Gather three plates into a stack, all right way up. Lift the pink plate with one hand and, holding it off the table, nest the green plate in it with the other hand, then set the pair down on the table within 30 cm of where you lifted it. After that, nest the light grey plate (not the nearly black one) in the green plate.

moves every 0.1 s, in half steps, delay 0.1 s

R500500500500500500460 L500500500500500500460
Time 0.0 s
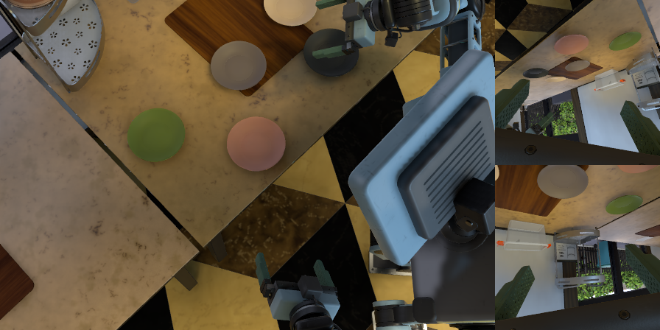C571 R533760424420558514490511401110e623778452 L514757294482561577407465506110e535784205

R489506497504496499460 L500510514499502504460
R470514492510490499460 L497526534496506510460
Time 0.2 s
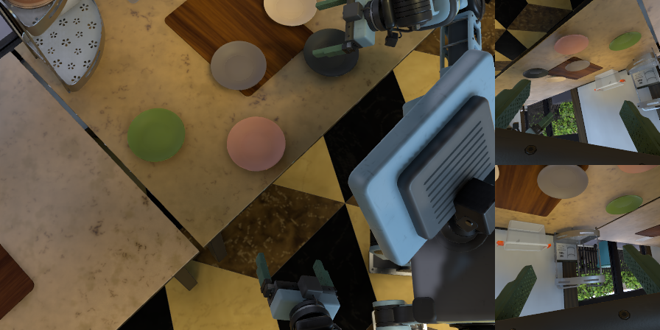C571 R533760424419558514490512401097e623778452 L514757294482561577407464506101e535784206

R451524489516482499460 L492544558491510514460
R438530485521476499460 L490556576488514520460
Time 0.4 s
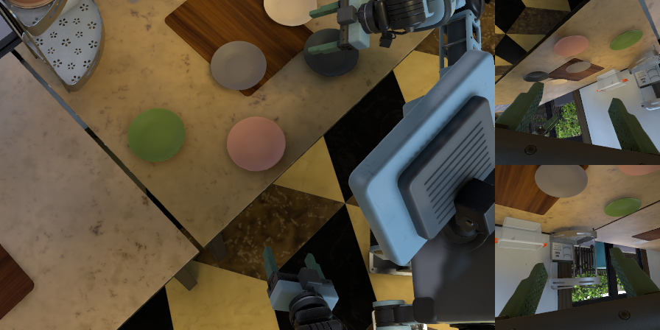C571 R529762423419557513496516401069e622777453 L514760299481562576409460510072e534785207

R431534483523474498461 L492562583487516524460
R430534482524472496500 L492564583487516524472
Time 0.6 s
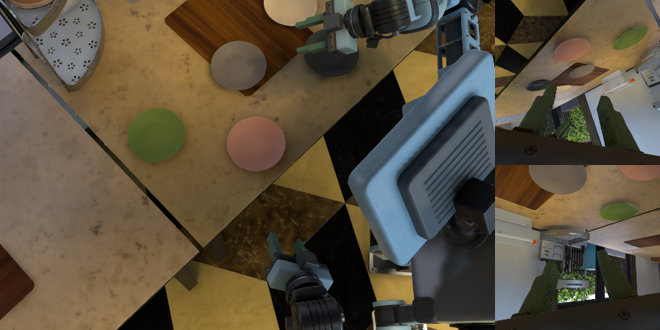C571 R521765421419557510505525403040e620775453 L513767308481564574413454517043e532787213

R430534482525472498500 L492562583488516522500
R430534482524474499500 L493562585490516524500
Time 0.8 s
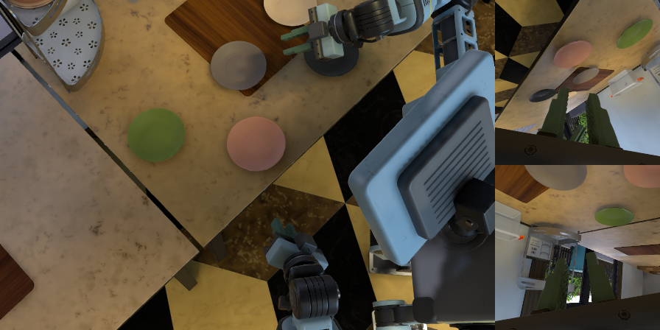C571 R513769419419558507516534407022e616773454 L512774317480566572419447525022e530789219

R430534482524474499500 L493564585488516525500
R428534480524472499500 L494566583487516524500
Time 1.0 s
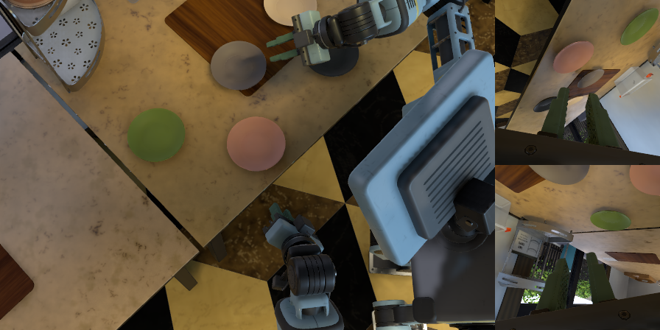C571 R505773417419558504525542413022e611771454 L511781327478567571426441532022e529791225

R430536479523472498500 L497566583487514524500
R431536481523474498500 L499566582488514522500
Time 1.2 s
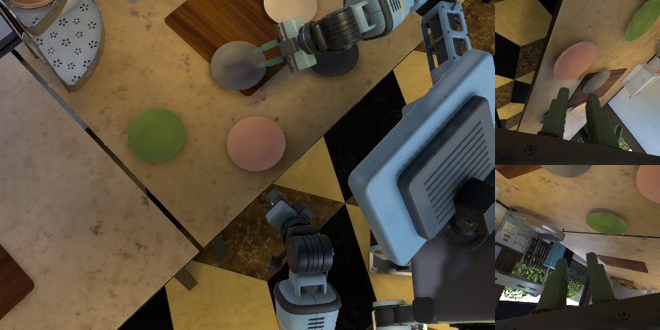C571 R497777415419559501535549420022e606768454 L510789336476569569434437540022e528792232

R434536481525474498500 L497566581488516522500
R435538476525472498500 L497568581488516525500
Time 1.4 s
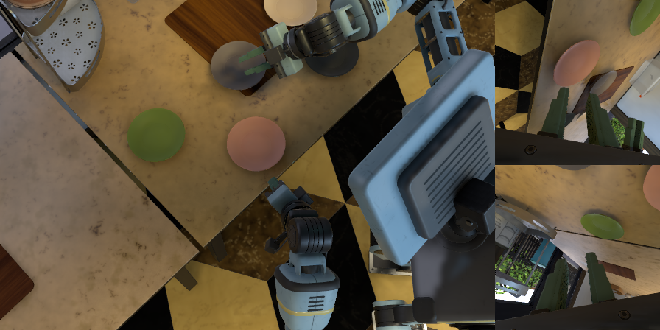C571 R490781413420560499543556429022e600766453 L510796345474570567442434547022e527793238

R440542469523472498500e441490488 L496574573488516525500
R443544467523474498500e439496486 L492582564487516524500
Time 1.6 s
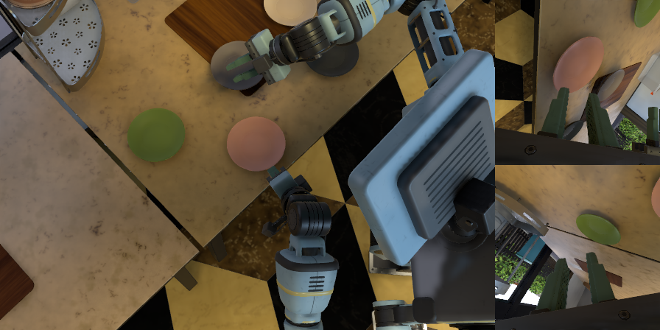C571 R483786410421561496551562440022e593763452 L510804354472570565452431553022e527794245

R444546465524474499500 L489578544488514520500
R445546464524474499500 L491562525493510515500
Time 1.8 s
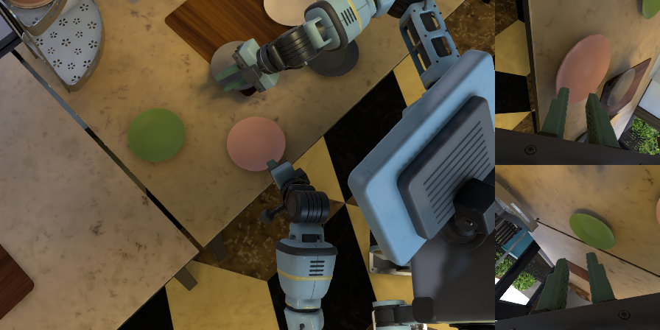C571 R476791406422562493557566451022e587763450 L509813361469571564461430560022e528796251

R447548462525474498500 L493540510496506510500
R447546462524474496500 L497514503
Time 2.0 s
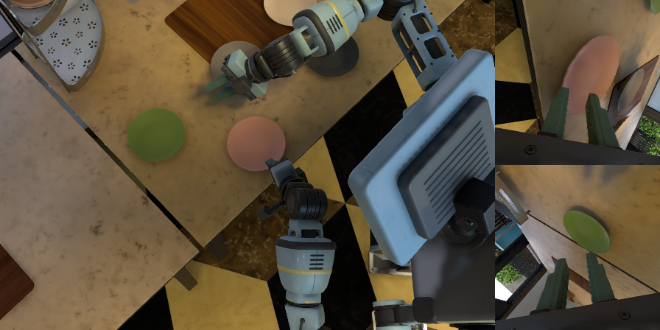C571 R470796402423564492562569463022e580762448 L508819363468571563467430563022e529798253

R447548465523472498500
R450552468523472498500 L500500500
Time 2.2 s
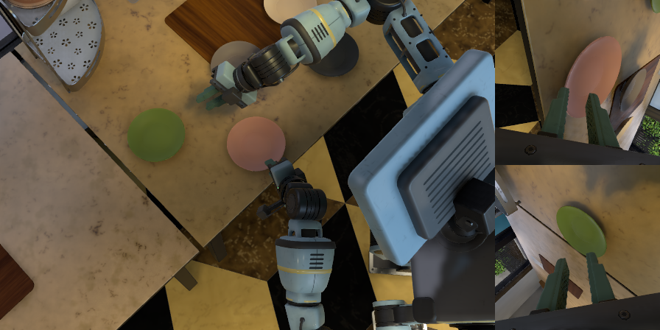C571 R464801398425566490566571477022e573761445 L508820363468571563468429563022e529799253

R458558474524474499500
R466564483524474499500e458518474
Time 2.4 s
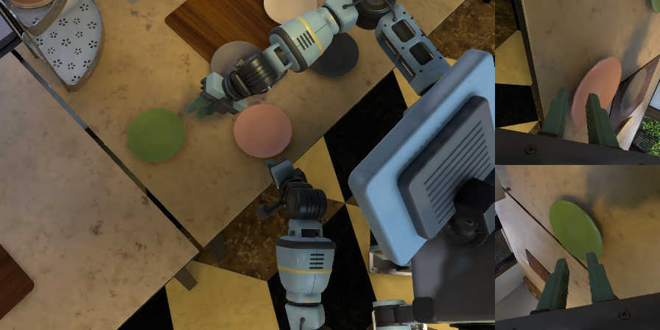C571 R459807395427568488569572490022e566761441 L508820363468571563468429563022e529799253

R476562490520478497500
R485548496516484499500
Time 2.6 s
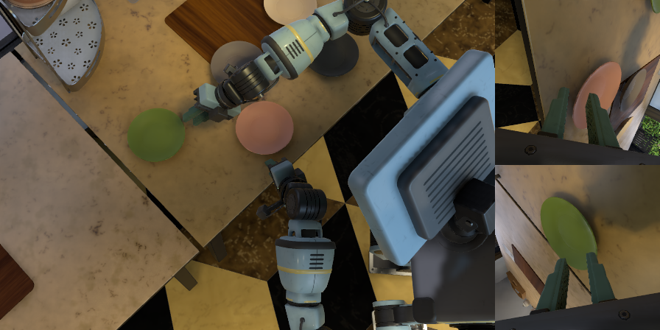C571 R456815393429570487570572504022e561763438 L508820363468571563468429563022e529799253

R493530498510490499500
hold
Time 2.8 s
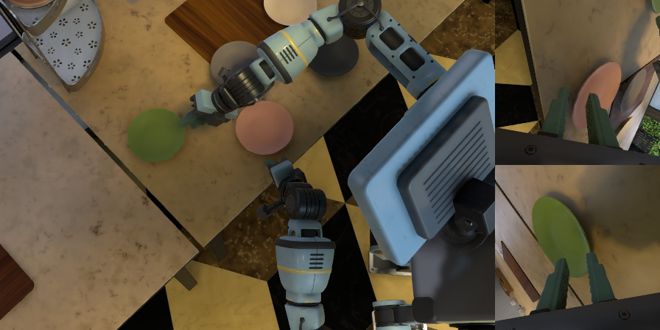C571 R454819393430571487570571511022e559764437 L508820363468571563468429563022e529799253

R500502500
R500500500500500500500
